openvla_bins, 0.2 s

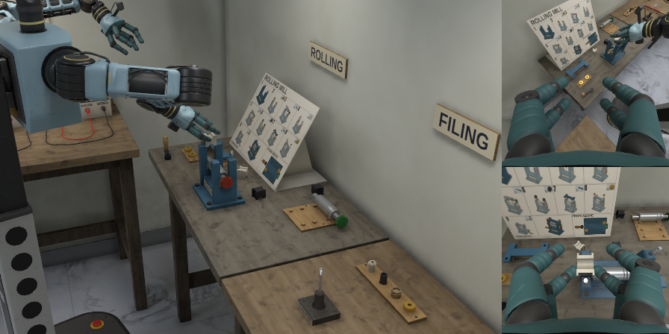R -131 -111 1804, 74 43 52, 36 41 -84, 58, tips 19 -37 131, 19 37 131, -19 19 130, -19 -19 130. L -411 -422 2008, 70 71 -1, -41 40 -82, 47, tips 19 32 131, 19 -31 131, -19 -31 131, -19 31 131. Base. Camera 1681, 0 -90 -44

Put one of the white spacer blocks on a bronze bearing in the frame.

128 139 134 129 126 128 133 128 128 128 128 128 128 128 128 128 128 128 128 128 128 128 128 128 128 107 128 128 128 128 128 128 128 128 128 128 128 128 128 128 128
